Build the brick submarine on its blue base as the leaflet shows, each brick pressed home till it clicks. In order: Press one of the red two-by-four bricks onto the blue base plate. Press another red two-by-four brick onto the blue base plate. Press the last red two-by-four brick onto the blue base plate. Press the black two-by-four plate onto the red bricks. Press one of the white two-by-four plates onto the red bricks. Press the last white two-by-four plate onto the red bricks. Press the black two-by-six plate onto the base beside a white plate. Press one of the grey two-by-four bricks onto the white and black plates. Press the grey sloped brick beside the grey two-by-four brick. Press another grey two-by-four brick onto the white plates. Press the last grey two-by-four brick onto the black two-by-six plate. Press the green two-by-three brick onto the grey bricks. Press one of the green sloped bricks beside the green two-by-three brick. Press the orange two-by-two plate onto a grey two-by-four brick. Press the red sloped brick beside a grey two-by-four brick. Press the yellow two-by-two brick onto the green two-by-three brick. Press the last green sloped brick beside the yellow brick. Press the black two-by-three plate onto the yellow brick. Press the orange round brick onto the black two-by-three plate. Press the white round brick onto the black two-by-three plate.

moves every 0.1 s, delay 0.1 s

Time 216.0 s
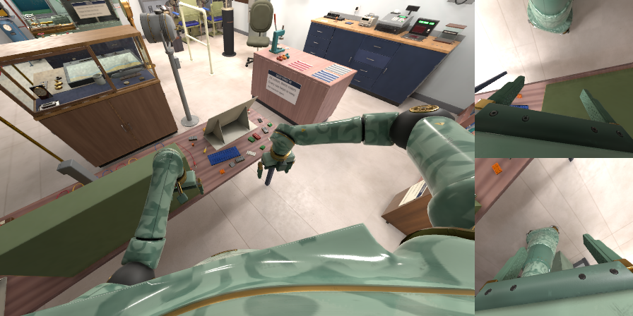C552 R539648339501600500597500524110e596559312 L450650316500600501403500477110e444613246

hold
B500499500
B502497500
B504495500
B506492500
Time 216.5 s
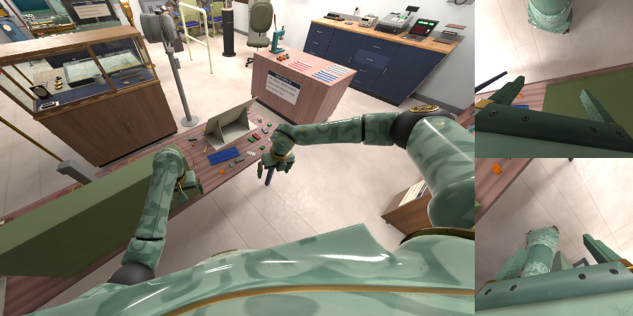C552 R539648340501600500597499524110e596559313 L450650316500600501403500477110e444613246

B507489500
B509486500
R501500500 B510483500
B512480500
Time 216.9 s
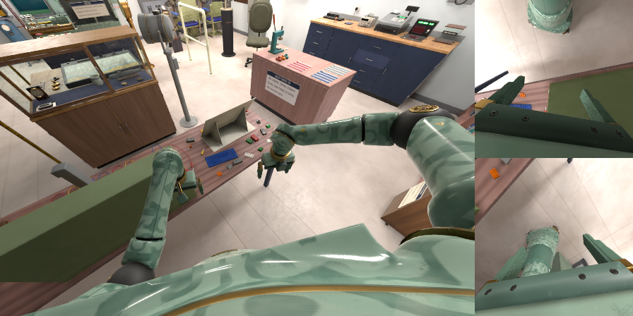C552 R539648340501600500597499524110e596559312 L450650316500600501403500477110e443613245

B514478500
B516476499
B517473499
B519471500
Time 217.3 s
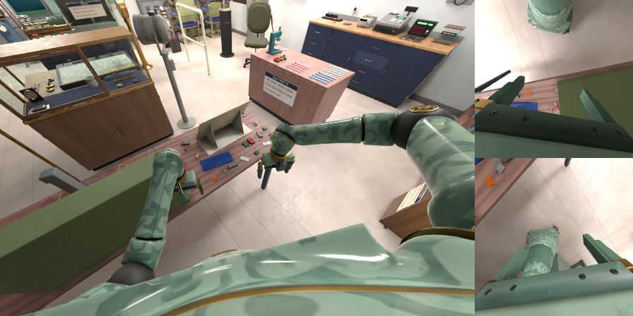C552 R539648340501600500597499524110e597559313 L450650316500600501403500477110e444613246

B520469500
B521467500
B523464500
B524462499
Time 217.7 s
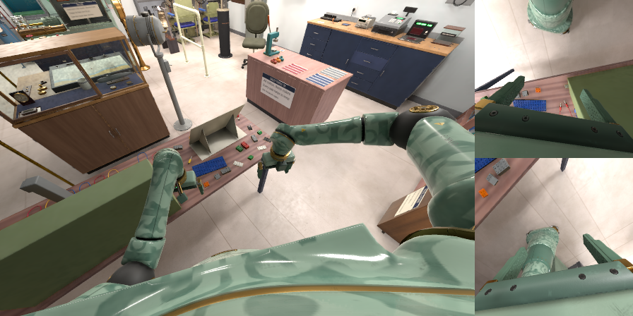C552 R539648340501600500597499524110e596559313 L450650316500600501403500477110e444613246

B525461499
B526460500
L500499499 B527458500
B528456499
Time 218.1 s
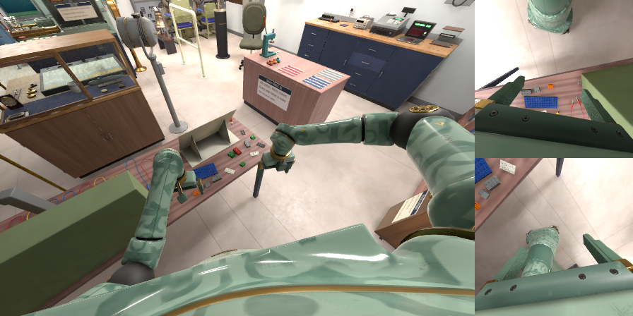C552 R539648340501600500597500524110e596559313 L450650316500600501403500477110e444613246

B529455499
B530454500
B530453500
B530452499
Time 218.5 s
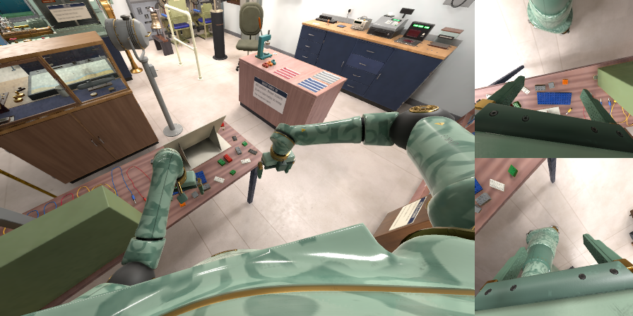C552 R539648339501600500597500524110e596559312 L450650316500600501403500477110e444613246

B531452499
B531452500
B531451500
B532450499
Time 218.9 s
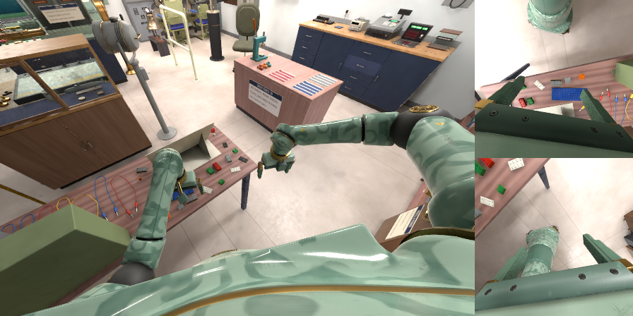C552 R539648340501600500597500524110e596559312 L450650316500600501403500477110e444613246

B532451499
B532451500
B531452500
B531452499
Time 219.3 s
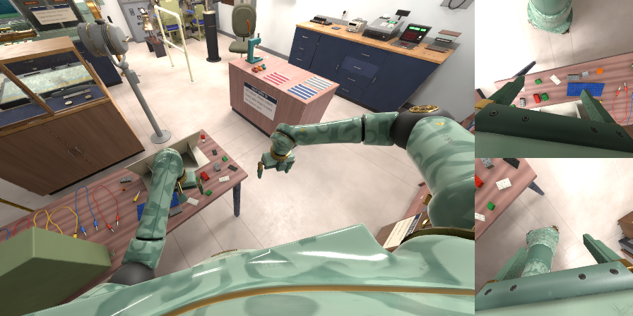C552 R539648339501600500597500524110e596559312 L450650316500600501403500477110e444613246

B530453499
B530453500
B529454500
B528456500
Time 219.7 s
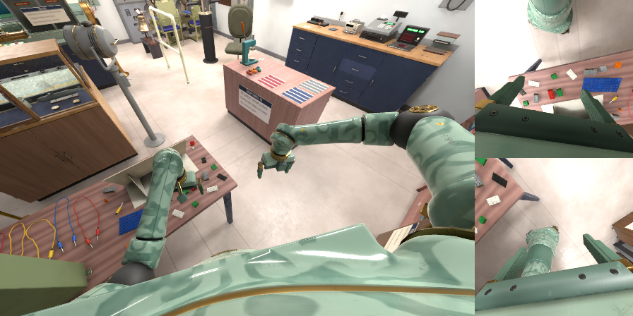C552 R539648339501600500597500524110e596559312 L450650316500600501403500477110e443613246

B527457499
B527458499
B526460500
B525462500
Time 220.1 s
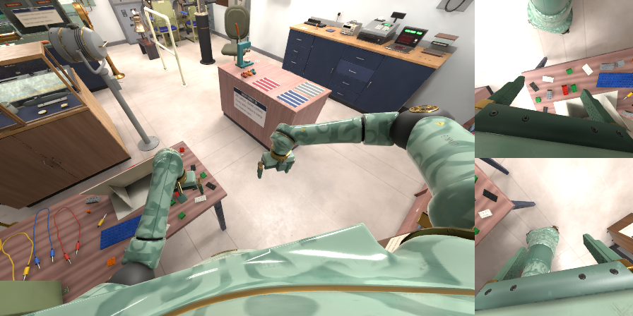C552 R539648340501600500597500524110e594559311 L450650316500600501403500477110e442613244

B524463500
B522466499
B520468499
B519470500
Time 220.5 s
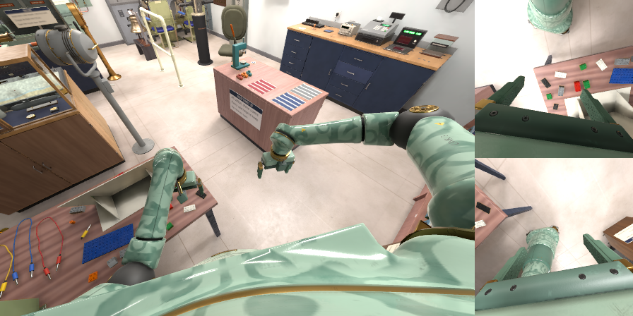C552 R539648339500600500597500524110e596559312 L450650316500600501403500477110e443613245

B518472500
B517474500
B515477500
B513480500
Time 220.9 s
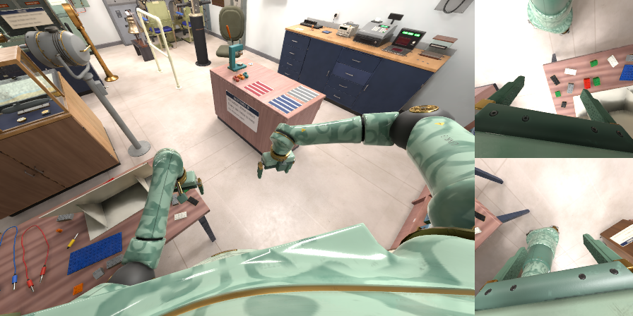C552 R539648339500600500597500524110e596559312 L450650316500600501403500477110e443613245

B511482499
B510484500
B508487500
B506490500
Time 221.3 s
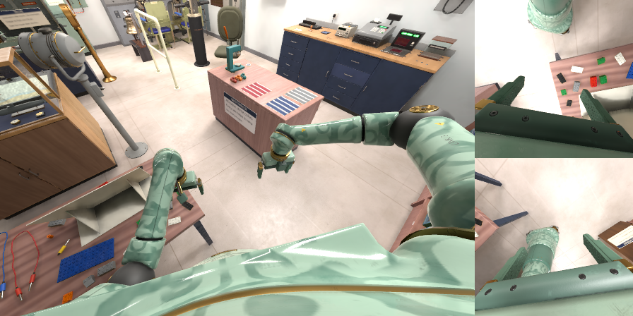C552 R539648340500600500597500524110e596559312 L450650316500600501403500477110e443613245

B505493500
B503496500
hold
B501498503
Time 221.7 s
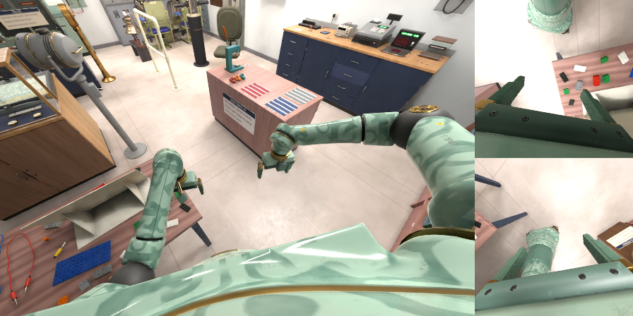C552 R539648339500600500597500524110e596559312 L450650316500600501403500477110e444613245

B502495507
B504492512
B506489517
B507486522
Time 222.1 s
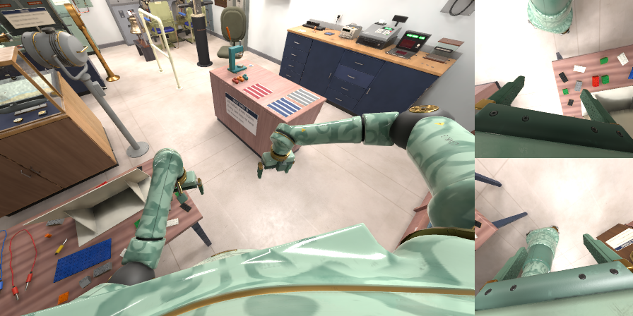C552 R539648340501600500597500524110e596559313 L450650316500600501403500477110e444613246

B508482527
B510479532
B512477536
B514474540
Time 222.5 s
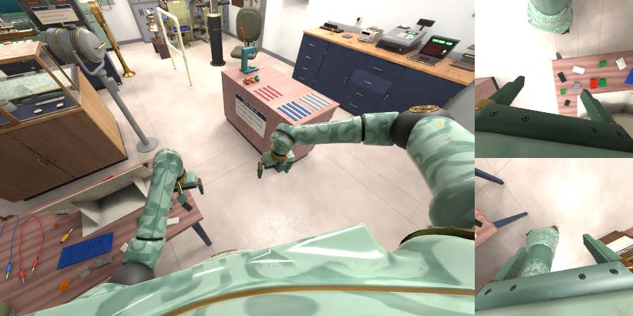C552 R539648340501600500597500524110e596559313 L450650316500600501403500477110e444613246

B516471545
B517468549
B518466553
B519464557
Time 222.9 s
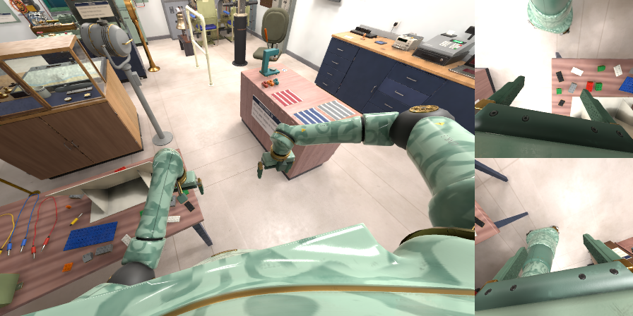C552 R539648339501600500597499524110e596559309 L450650316500600501403500477110e442613246

B521461561
B522459564
B523457567
B525455570
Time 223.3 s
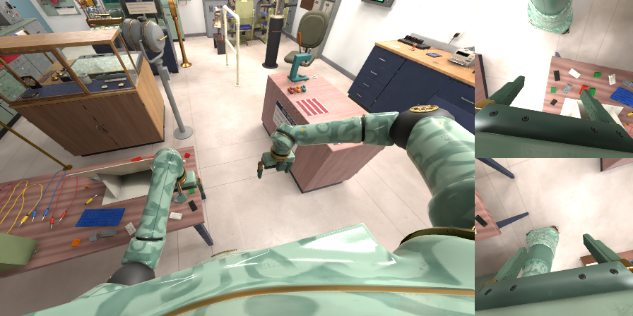C552 R539648340501600500597500524110e596559313 L450650316500600501403500477110e444613246

B526454572
B527452575
B528450578
B528449580
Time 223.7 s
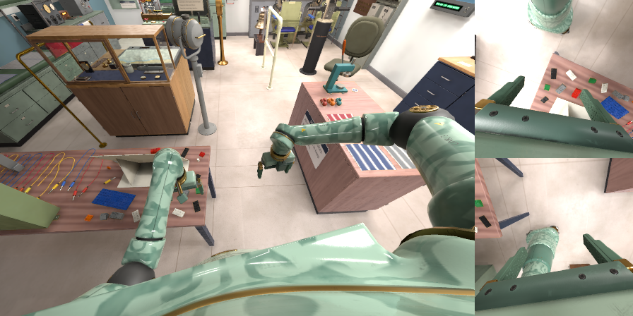C552 R539648340501600500597500524110e596559308 L450650316500600501403500477110e442613246

B529449581
B530448583
B530447584
B531446585
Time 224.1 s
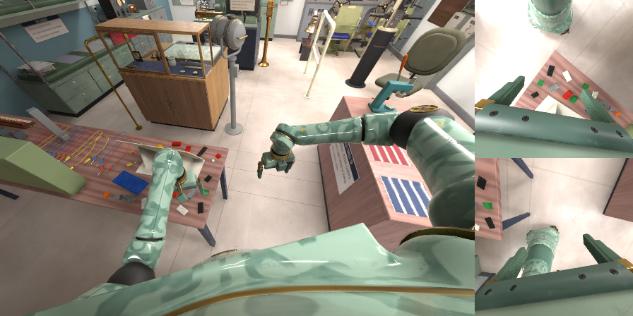C552 R539648340501600500597500524110e596559308 L450650316500600501403500477110e441613246

B531445586
B531446586
B531445587
B531445586
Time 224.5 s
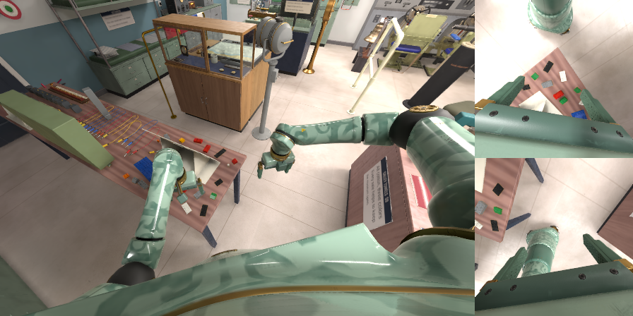C552 R538648340500600500597500524110e596559313 L450650316500600501403500477110e443613246

B531446585
B531447585
B530447584
B529447583
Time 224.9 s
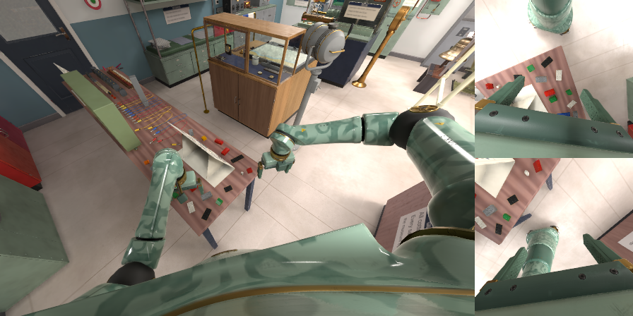C552 R539648340500600500597500524110e596559313 L450650316500600501403500477110e443613246

B529449581
B528450578
B528451577
B527452575
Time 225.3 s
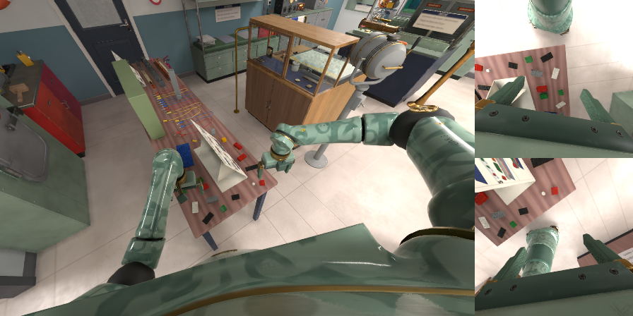C552 R539648340500600500597500524110e596559313 L450650316500600501403500477110e443613246

B526454572
B524456569
B523458566
B522460563
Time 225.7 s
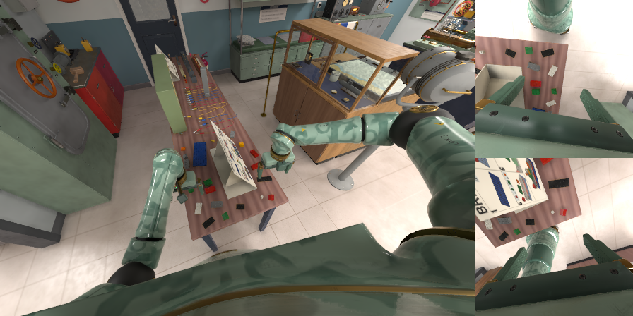C552 R538648339500600500597500524110e596559313 L450650316500600501403500477110e443613246

B520462559
B519464555
B518467552
B516469548
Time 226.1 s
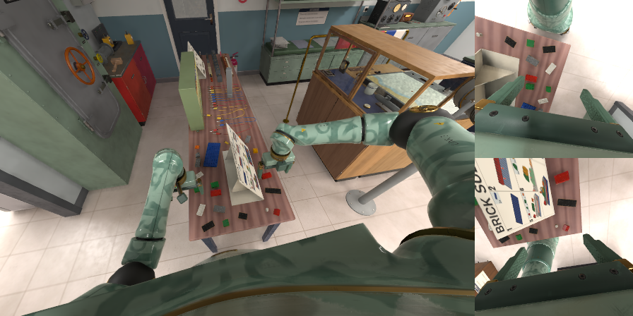C552 R539648339501600500597500524110e596559309 L450650316500600501403500477110e442613245

B514472543
B513475539
B512478535
B510480530
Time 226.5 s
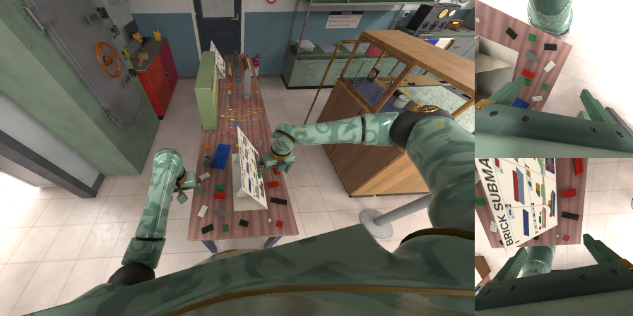C552 R539648339501600500597500524110e596559312 L450650316500600501403500477110e443613246

B508483525
B507487521
B505490516
B503493511
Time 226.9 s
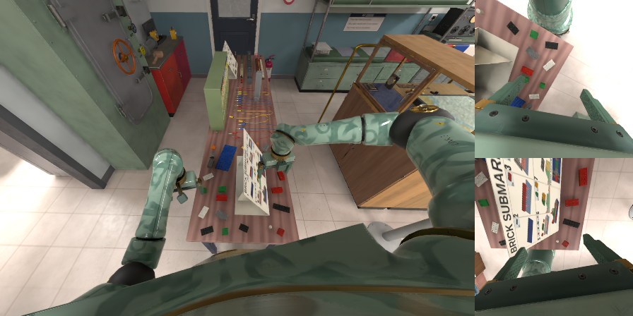C552 R538648339500600500597500524110e596559312 L450650316500600501403500477110e443613245

B502496506
hold
hold
hold
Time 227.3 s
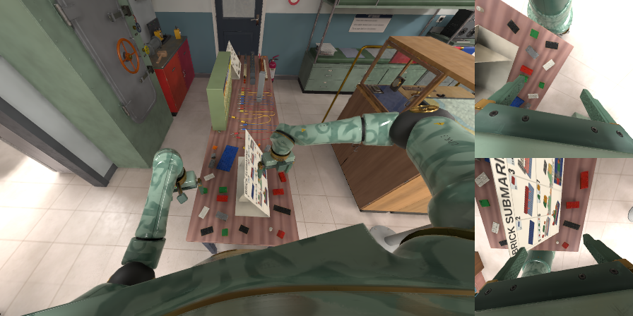C552 R539648339501600500597500524110e596559312 L450650316500600501403500477110e443613246

hold
R498500498499501501500
R493500496498503504500
R488499493497505507500
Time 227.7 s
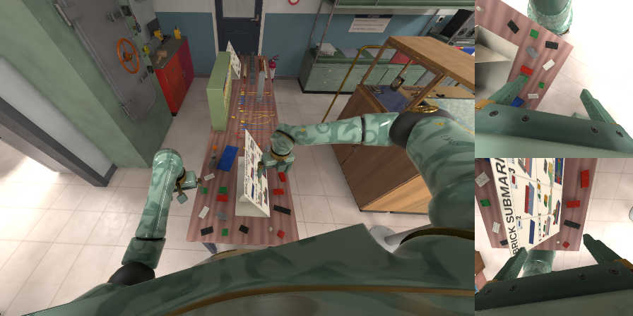C552 R537648339498600498598502522110e596560312 L450650316500600501403500477110e444613246

R483499490496507509500e502502498
R478498488495510511500e501502499
R472495487493513514500e502503498
R468492485491515517500e504505496
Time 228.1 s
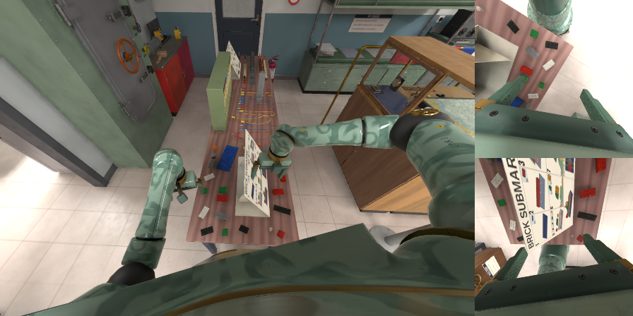C552 R528647334481598492598519506110e597561311 L450650316500600501403500477110e444613246

R464488486489518519500e505506495
R462484487487521521500e505508494
R460478491485524523500e506508493
R460473495483528524500e506508493
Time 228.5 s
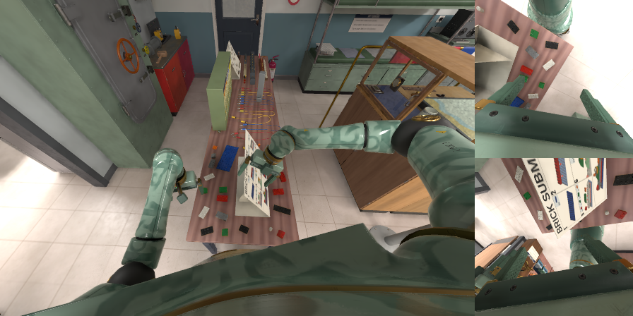C552 R514642329454587485587542476110e599563310 L450650316500600501403500477110e444613246

R461467501480531524500e507508492
R464462508478533525500e508509491
R470460517475536526500e509509490
R479459525472538526500e508509490
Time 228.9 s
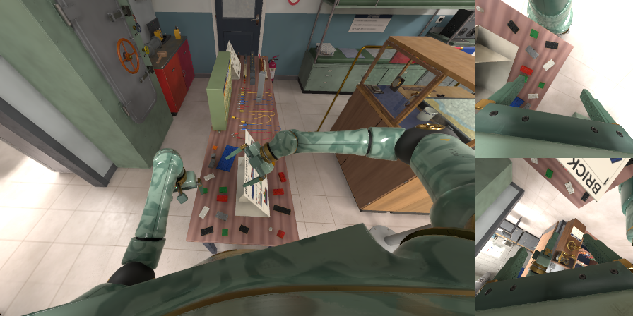C552 R496625332418557496538550422110e602567306 L450650316500600501403500477110e444613246

R488459533470539526500e509509489
R499464540468541526500e509510488
R511471545466542526500
R521478547465543525500
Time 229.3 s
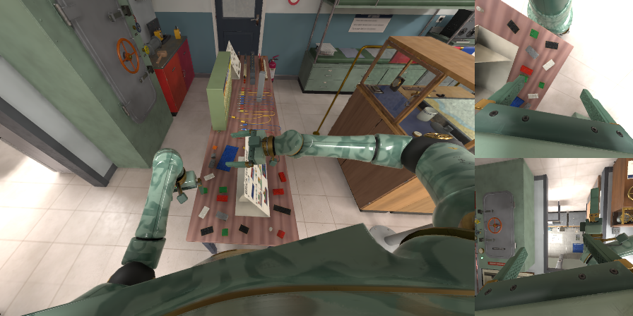C552 R495610348409529530471507405110e606570301 L450650316500600501403500477110e444613246

R530487547463542524500
R538497543462542524500e507508489
R544507536462542523500
R548517527463541522500
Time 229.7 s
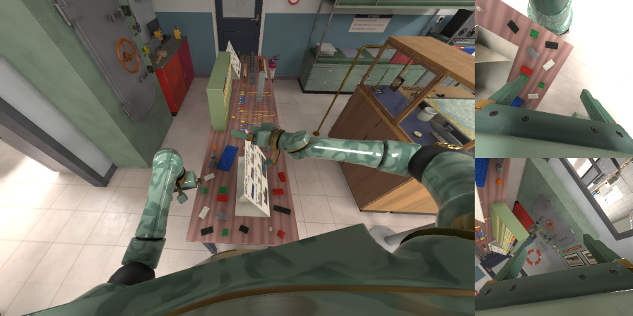C552 R510608367431529566431445452110e609572297 L450650316500600501403500477110e444613246

R550524517463540521500
R551530506463539518500
R549533496464537516500e506504490
R544535486466535513500e505505490
